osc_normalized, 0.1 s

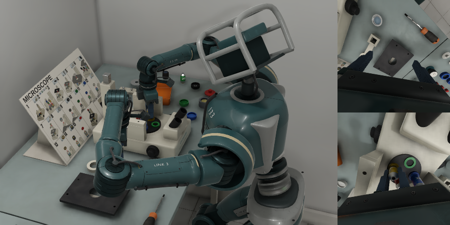R 433 -191 107, 0 0 -100, -59 81 0, 23. L 392 154 180, 1 0 -100, -39 92 0, 110. Base. Camera -169 1226 1161, 29 -77 -56, -94 -34 -1

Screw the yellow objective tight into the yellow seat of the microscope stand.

[0.000, 0.001, -0.005, 0.000, 0.000, 0.000, 1.00, 0.000, 0.000, 0.000, 0.000, 0.000, 0.000, -1.00, 0.000, 0.000, 0.000]
